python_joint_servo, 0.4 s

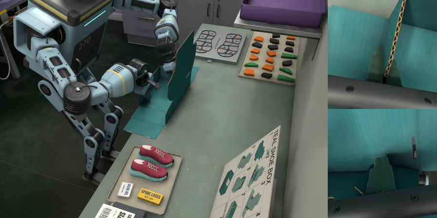R joints 91 34 -86 110 72 -71 75, 436 -62 828, 3 30 -95, 1 -96 -30, 0. L joints 96 35 -94 108 48 -76 80, 517 135 818, 39 0 -92, 0 -100 0, 2. Torso joints 428. Base. Camera 999 -1089 1751, -32 69 -65, 91 40 -3
right.servo_j([1.587, 0.592, -1.493, 1.914, 1.255, -1.244, 1.301])
right.gripper.move(0.000)
left.servo_j([1.677, 0.610, -1.648, 1.884, 0.837, -1.326, 1.397])
left.gripper.move(0.002)
torso.move(0.428)
base.move(0.000, 0.000, 0.000)

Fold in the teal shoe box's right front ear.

right.servo_j([1.613, 0.728, -1.414, 1.784, 1.432, -1.256, 1.005])
left.servo_j([1.659, 0.608, -1.664, 1.885, 0.791, -1.314, 1.419])
left.gripper.move(0.000)
